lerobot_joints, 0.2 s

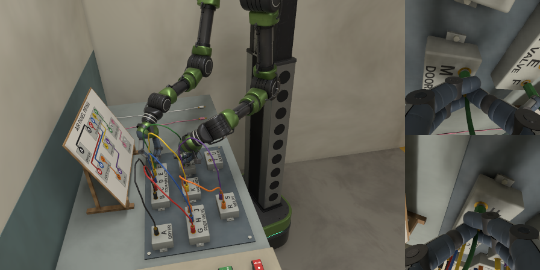R joints -38 15 74 -3 -31 -144, 543 201 81, 10 50 -86, -96 -19 -23, 0, tips 0 -4 142, 12 -1 143, -12 9 147. L joints 30 -16 109 52 -61 146, 432 255 79, 21 -47 -86, 97 2 22, 0, tips 0 2 143, 12 0 144, -12 -11 146. Torso joints 724. Base. Camera 692 1212 822, -29 -79 -54, -92 38 -6
{"right_j1.pos": -38.3, "right_j2.pos": 15.4, "right_j3.pos": 74.3, "right_j4.pos": -3.3, "right_j5.pos": -30.6, "right_j6.pos": -143.6, "right_grip.pos": 0, "right_thumb_x.pos": 0.0, "right_thumb_y.pos": -3.8, "right_thumb_z.pos": 142.3, "right_index_x.pos": 11.5, "right_index_y.pos": -0.7, "right_index_z.pos": 143.2, "right_middle_x.pos": -11.5, "right_middle_y.pos": 9.3, "right_middle_z.pos": 147.4, "left_j1.pos": 29.8, "left_j2.pos": -16.2, "left_j3.pos": 108.9, "left_j4.pos": 51.8, "left_j5.pos": -61.0, "left_j6.pos": 145.9, "left_grip.pos": 0, "left_thumb_x.pos": 0.0, "left_thumb_y.pos": 2.3, "left_thumb_z.pos": 142.6, "left_index_x.pos": 11.5, "left_index_y.pos": -0.1, "left_index_z.pos": 143.6, "left_middle_x.pos": -11.5, "left_middle_y.pos": -11.3, "left_middle_z.pos": 146.5, "t1.pos": 724.1, "forward.pos": 0.0, "left.pos": 0.0, "turn_left.pos": 0.0}

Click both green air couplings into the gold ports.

{"right_j1.pos": -38.2, "right_j2.pos": 15.7, "right_j3.pos": 72.9, "right_j4.pos": -4.0, "right_j5.pos": -29.9, "right_j6.pos": -143.5, "right_grip.pos": 0, "right_thumb_x.pos": 0.0, "right_thumb_y.pos": 21.8, "right_thumb_z.pos": 124.8, "right_index_x.pos": 11.5, "right_index_y.pos": -17.7, "right_index_z.pos": 132.2, "right_middle_x.pos": -11.5, "right_middle_y.pos": -19.7, "right_middle_z.pos": 131.2, "left_j1.pos": 29.5, "left_j2.pos": -15.9, "left_j3.pos": 108.1, "left_j4.pos": 51.7, "left_j5.pos": -60.2, "left_j6.pos": 145.3, "left_grip.pos": 0, "left_thumb_x.pos": 0.0, "left_thumb_y.pos": -23.0, "left_thumb_z.pos": 124.6, "left_index_x.pos": 11.5, "left_index_y.pos": 18.1, "left_index_z.pos": 132.4, "left_middle_x.pos": -11.5, "left_middle_y.pos": 15.8, "left_middle_z.pos": 132.9, "t1.pos": 723.0, "forward.pos": 0.0, "left.pos": 0.0, "turn_left.pos": 0.0}
